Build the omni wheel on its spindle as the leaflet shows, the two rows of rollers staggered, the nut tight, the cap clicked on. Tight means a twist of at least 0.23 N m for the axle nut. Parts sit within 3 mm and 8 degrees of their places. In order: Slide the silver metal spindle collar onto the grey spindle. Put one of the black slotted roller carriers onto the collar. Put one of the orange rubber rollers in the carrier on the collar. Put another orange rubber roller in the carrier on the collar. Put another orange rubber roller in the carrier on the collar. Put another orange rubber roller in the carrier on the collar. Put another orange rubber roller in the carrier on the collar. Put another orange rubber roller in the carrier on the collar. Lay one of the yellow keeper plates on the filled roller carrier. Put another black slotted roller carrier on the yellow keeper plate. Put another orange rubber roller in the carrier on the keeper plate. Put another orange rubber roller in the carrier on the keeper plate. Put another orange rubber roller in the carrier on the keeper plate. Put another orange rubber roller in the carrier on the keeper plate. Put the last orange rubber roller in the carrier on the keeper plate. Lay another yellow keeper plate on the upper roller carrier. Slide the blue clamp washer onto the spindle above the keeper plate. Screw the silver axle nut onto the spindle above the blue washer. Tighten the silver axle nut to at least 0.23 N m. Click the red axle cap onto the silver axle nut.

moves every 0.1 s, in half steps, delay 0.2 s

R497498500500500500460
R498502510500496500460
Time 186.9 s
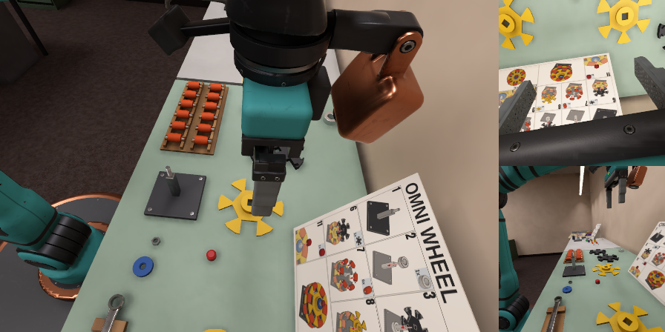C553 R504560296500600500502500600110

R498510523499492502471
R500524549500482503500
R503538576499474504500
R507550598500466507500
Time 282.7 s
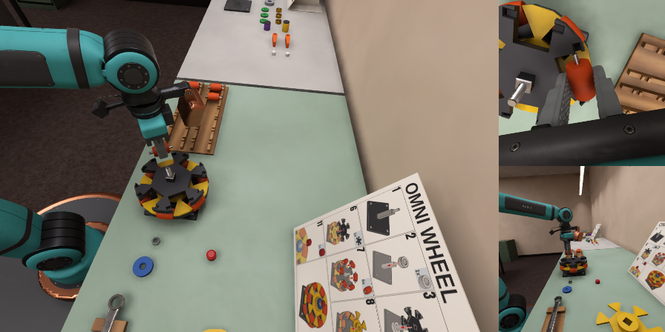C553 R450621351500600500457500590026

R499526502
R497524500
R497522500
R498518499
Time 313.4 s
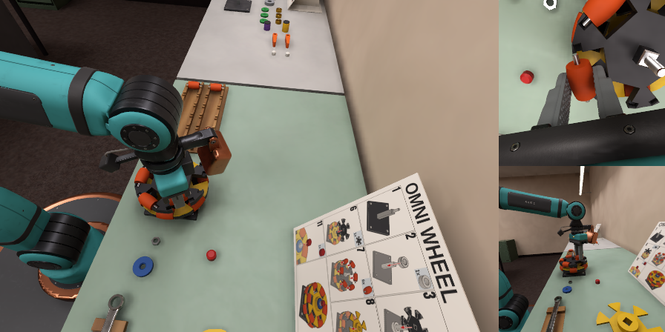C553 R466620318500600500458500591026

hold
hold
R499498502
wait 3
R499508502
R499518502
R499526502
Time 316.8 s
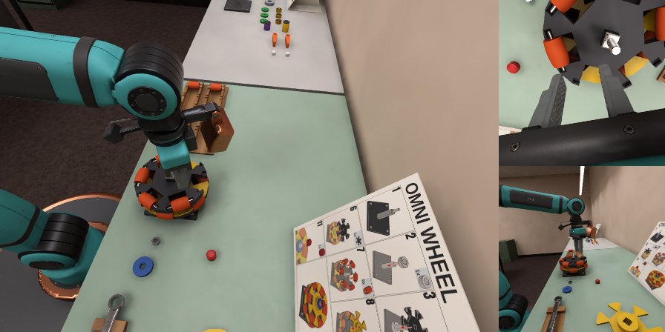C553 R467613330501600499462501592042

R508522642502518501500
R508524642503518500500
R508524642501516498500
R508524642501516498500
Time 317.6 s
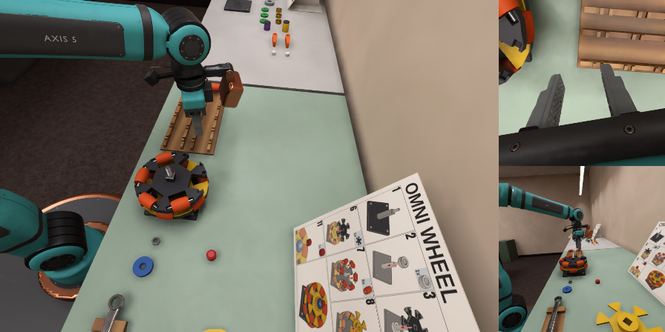C553 R470620374500600499480501598042

R508524642502518501500
R508526642502518501500
R509524641503516500500
R509524641503516500500
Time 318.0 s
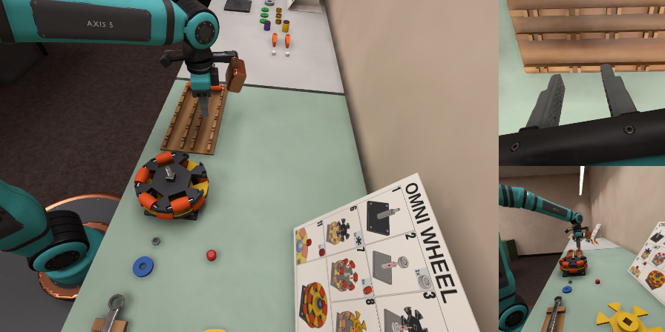C553 R472624397500600499489501599042

R509524641503516500500
R509524641502518501500
R508524635500518500500
R506522624500516500500
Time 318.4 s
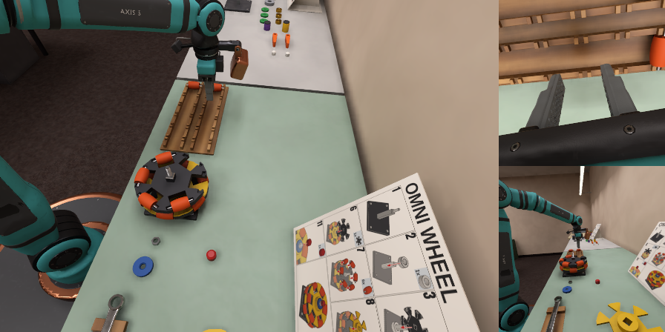C553 R473628420500600500498500600042

R504518603501512498500
R503512576503510500500
R503506548
hold
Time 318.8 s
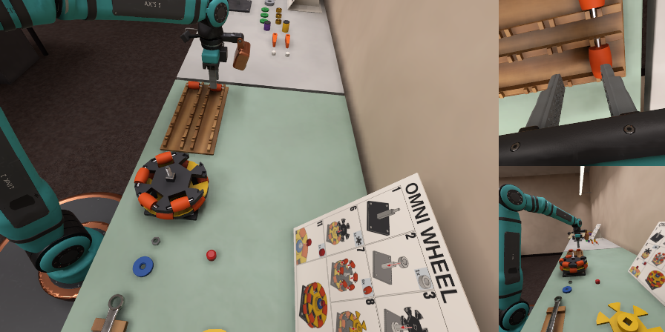C553 R475631437500600499506501600042

hold
hold
hold
hold
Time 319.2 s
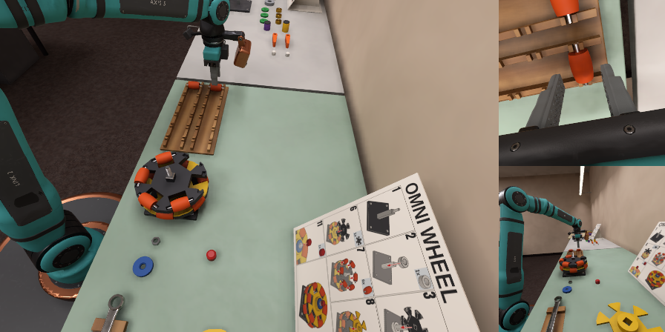C553 R475633444500600500509500600042

R498498499
R498500499
R497508498
R497520498
R497532498
R500540497
R500536497
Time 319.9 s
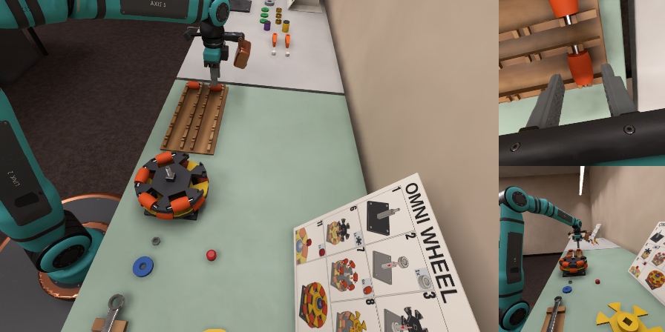C553 R475634444500600500509500600042

R500528497
R497516498
hold
hold
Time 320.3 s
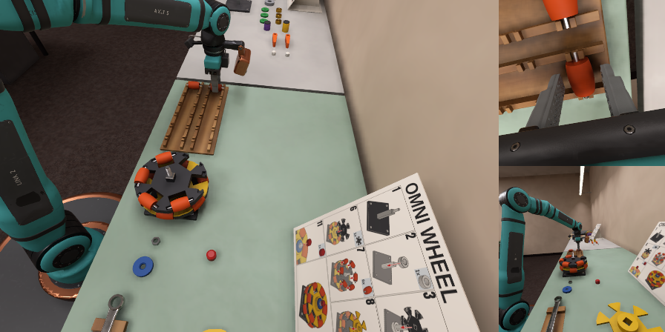C553 R475640444500600500509500600042

hold
R498496499500500500460
hold
hold
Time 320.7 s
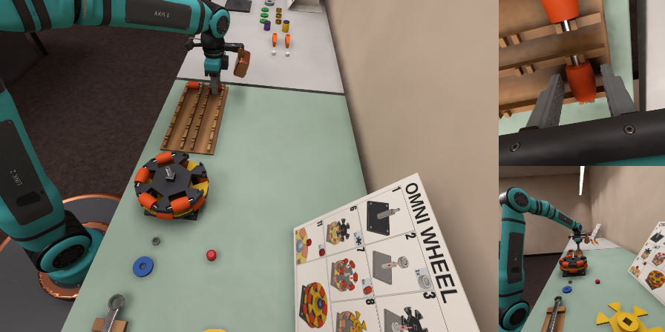C553 R475641444500600500509500600042

hold
R498488499
R498474499
R500452490500504500500
R499430470500512500500
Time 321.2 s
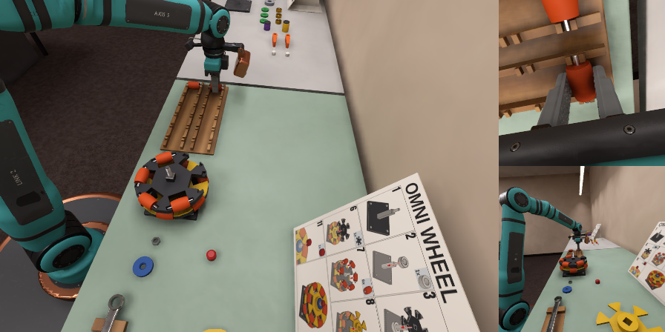C553 R475641444500600500509500600026

R498428443500522500500
R499442414500534500500
R500460392500542500500
R499474382500548500500
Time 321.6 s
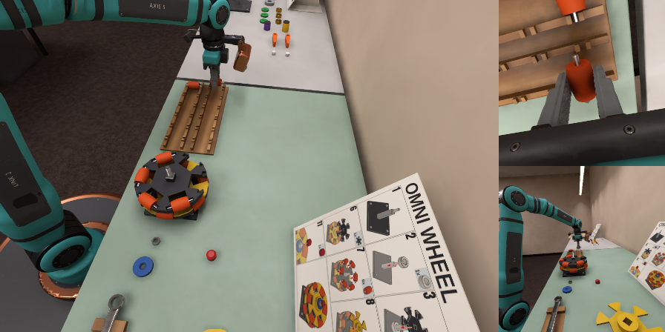C553 R475633440500600500514500599026

R500480378498548499500
R500482378498548499500
R500482378498548499500
R498482377498550499500
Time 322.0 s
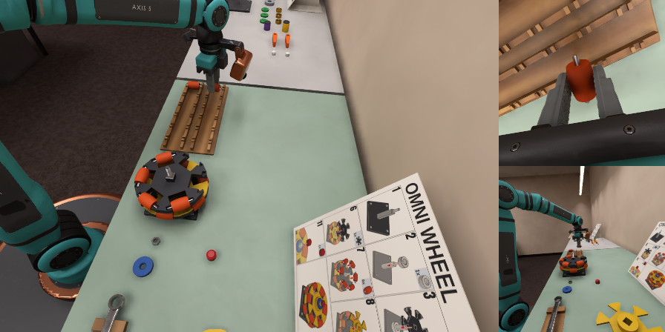C553 R475628423500600501538500593026

R498482377498550499500
R498482377500550500500
R501484376500550500500
R501482376500550500500
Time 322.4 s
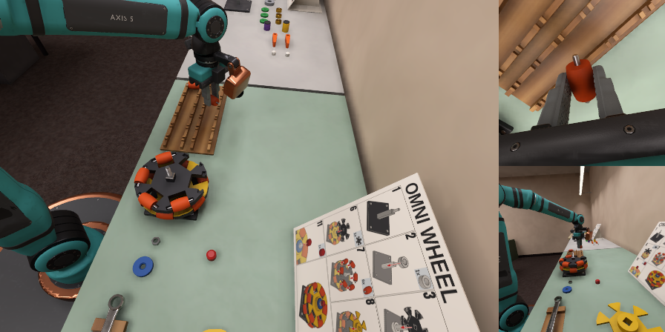C553 R475625403500600500561500579026

R501484376497548500500
R499482375497548500500
R498482377497548500500
R498484377498550499500
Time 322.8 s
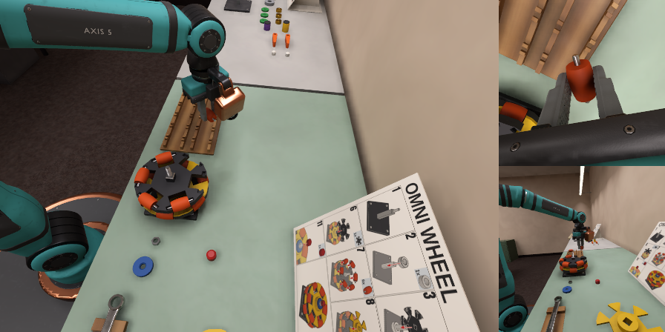C553 R476623384500600501581499559026

R500482378498550499500
R501484376498550499500
R501482376498550499500
R501484376497550500500
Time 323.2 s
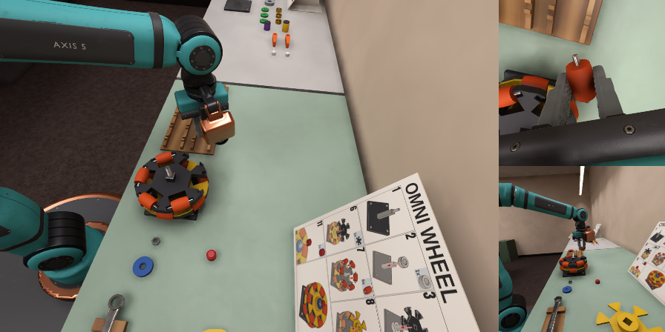C553 R476621367500600501592500538026

R499484382497546500500
R500490392497542500500
R499500414498534499500
R500512441498524499500
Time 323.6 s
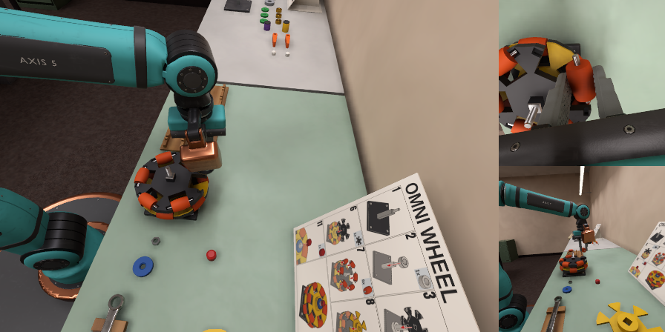C553 R476618345500600501600500508026

R499518467
R499514484
R499506494500502500500
hold
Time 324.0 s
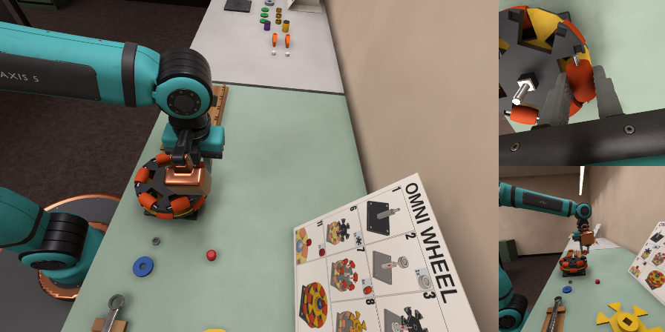C553 R476619334500600500600500493026

hold
hold
R497508500
R497520500
R497528500
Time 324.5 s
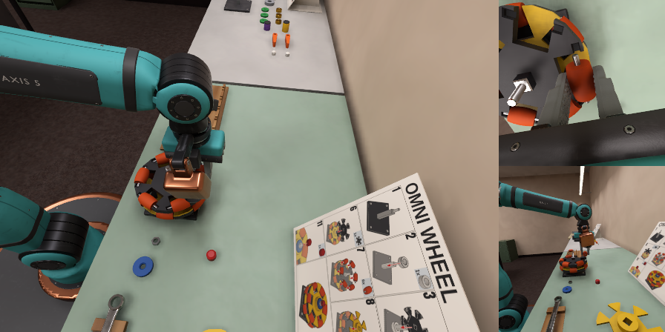C553 R476620333500600500600500492026

R497528500
R497526500
R498522499
R498520499
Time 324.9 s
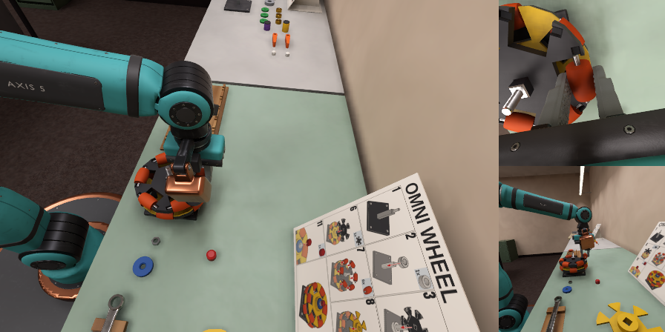C553 R476624333500600500600500492026

R498518499
R497514500
hold
hold
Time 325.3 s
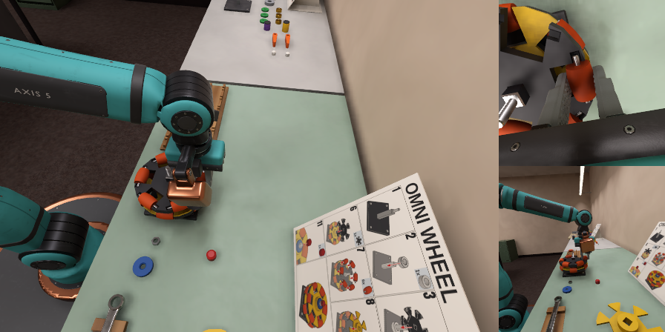C553 R476628333500600500600500492026

hold
R500498500500500500515
R500498500500500500508
hold
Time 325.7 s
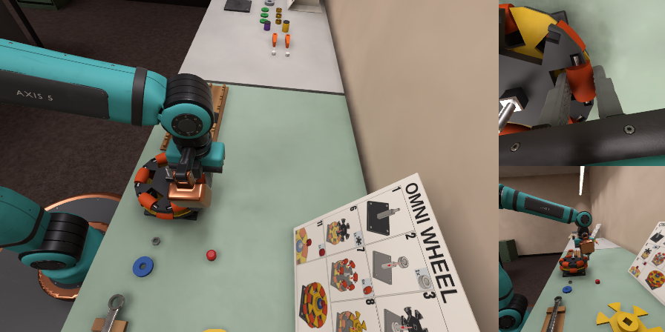C553 R476629333500600500600500492026

hold
R497496500
R498482499
R498464503500498500500
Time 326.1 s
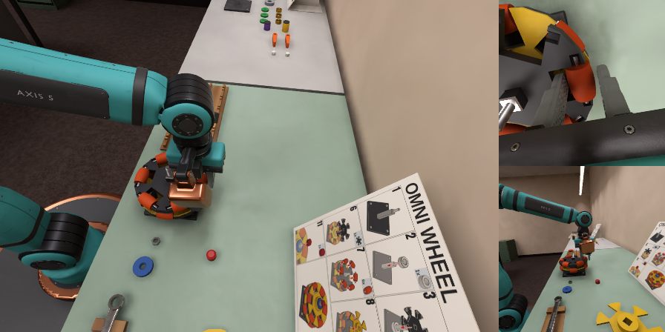C553 R476629333500600500600500492034

R494444515500494500500
R491436538500486500500
R485450567500474500500
R481476594500462500508
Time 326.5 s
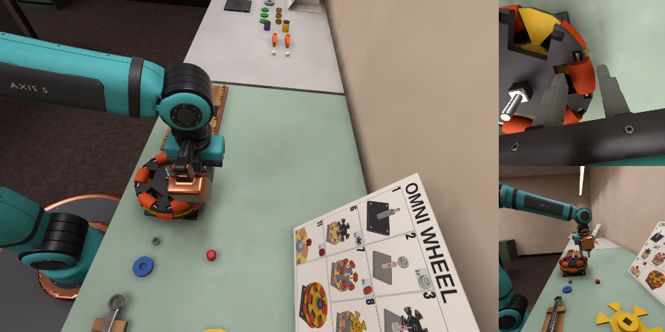C553 R476624334500600500600500494034

R477496613500454500500
R477506620500450500500
R475510624502450501500
R475512624502450501500
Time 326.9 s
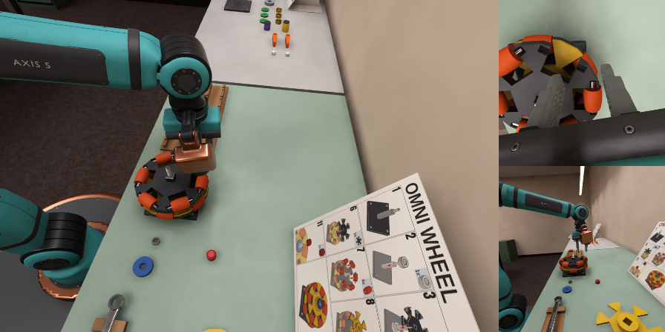C553 R473619349500600499599500514042

R475512624503450500500
R475512627503450500500
R473510625503450500500
R473510625502450501500
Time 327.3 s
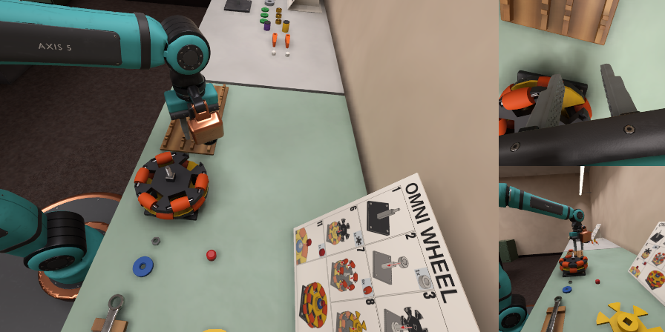C553 R469621369500600499591500540042

R475512624502450501500
R476512625502450501500
R476512625502450501500
R475512627502450501500
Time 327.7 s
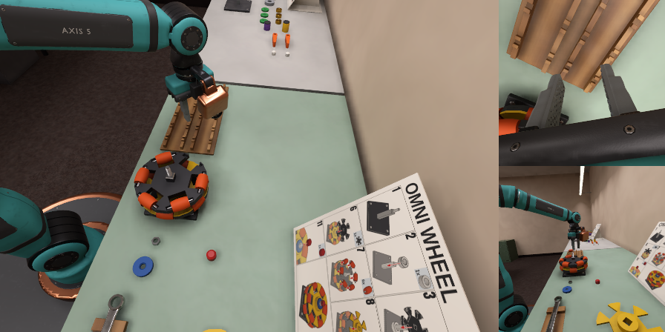C553 R466623389500600499577500564042

R473510625503450500500
R475512624503450500500
R475510624503450500500
R475510624502450501500
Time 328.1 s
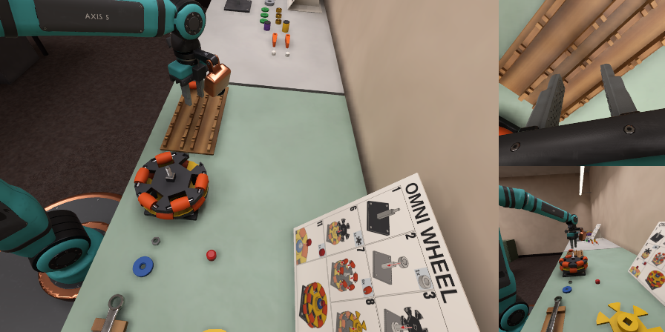C553 R462625409500600499556501583042

R475512624502450501500
R476512622502452501500
R477514613503454500500
R479518600502460501500
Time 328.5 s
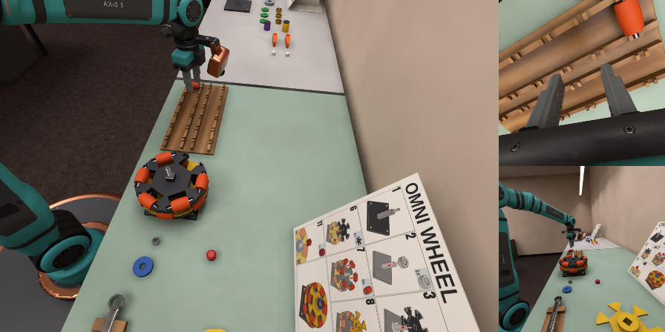C553 R458627429500600499532501595042

R484522572502470501500
R491526545
R495520521501492498500
hold
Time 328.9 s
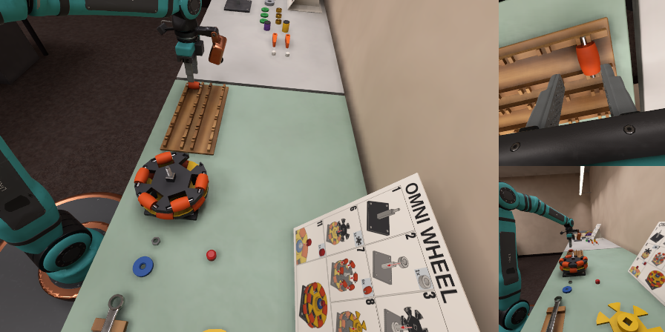C553 R456630444500600499511501599042

hold
hold
hold
hold
R498498496
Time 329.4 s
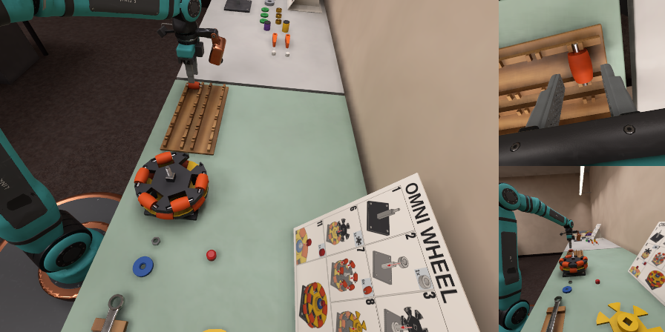C553 R455633446501600500509500600042

hold
hold
R500496497
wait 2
R500508497
R500520497
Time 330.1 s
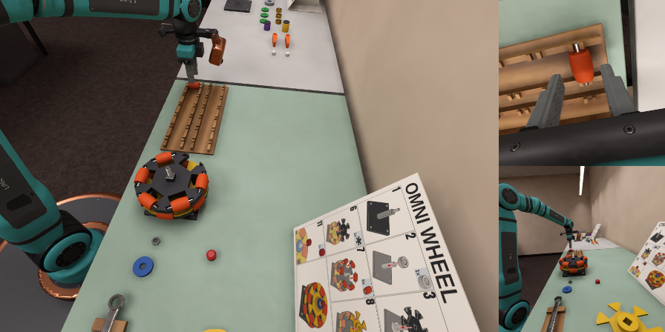C553 R455633445501600500509500600042

R500532497
R497540498
R497536498
R497530498
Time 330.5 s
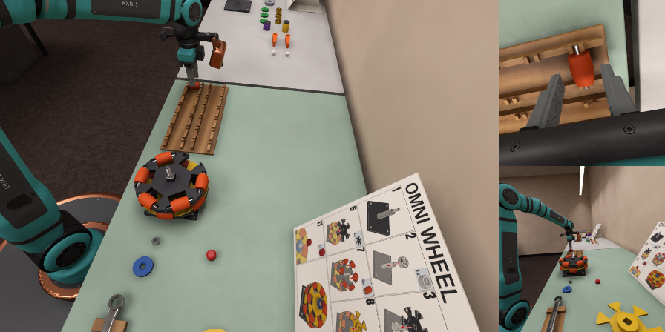C553 R456636445500600500509500600042

R498516499
hold
hold
hold
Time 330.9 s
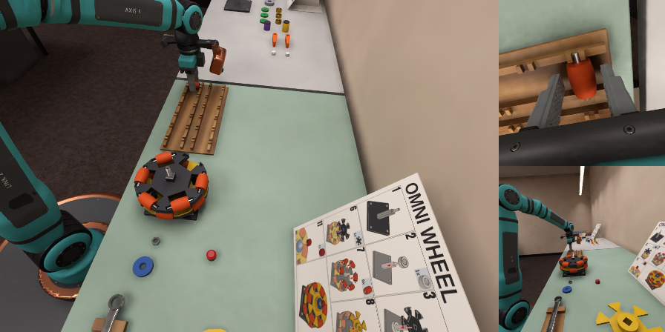C553 R455641445500600500509500600042

R498498499502500501460
R498498499502500501460
R498498499500500500460
hold
R498488499
